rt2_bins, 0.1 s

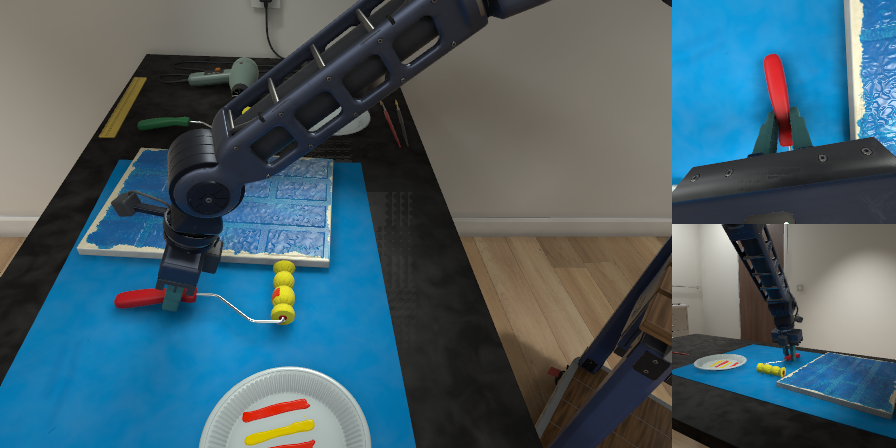R 825 645 23, 23 23 -95, 71 -71 0, 18. Camera 392 831 541, 47 -59 -66, -75 -66 6

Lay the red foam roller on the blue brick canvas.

0 128 128 128 128 128 128 255
